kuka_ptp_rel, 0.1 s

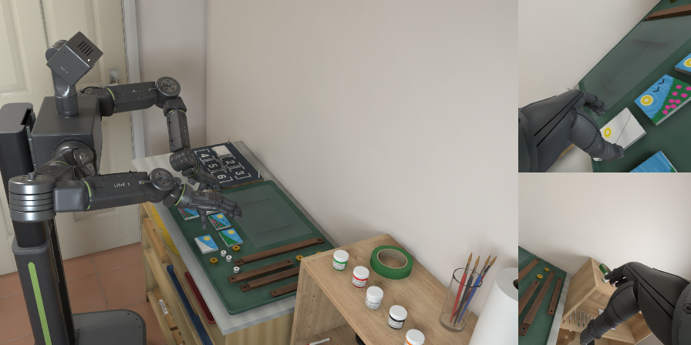R joints 32 114 -33 133 48 -34 70, 462 -391 1157, 42 -4 -91, 90 -8 42, 81, tips 13 -10 103, 18 89 104, 3 90 105, -11 90 102, -24 88 86. L joints 90 30 -121 114 39 -75 117, 487 101 892, 0 0 -100, -96 -27 0, 60, tips 13 -3 105, 20 -76 106, 6 -75 106, -9 -33 55, -18 -33 50. Torso joints 767. Base. Camera 296 -1507 2000, 19 83 -52, 98 -19 6

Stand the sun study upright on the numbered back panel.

L: PTP_REL {A1 -0.30, A2 -0.11, A3 -0.09, A4 -0.23, A5 -0.28, A6 0.09, A7 0.12}
L: GRIP(59.6)
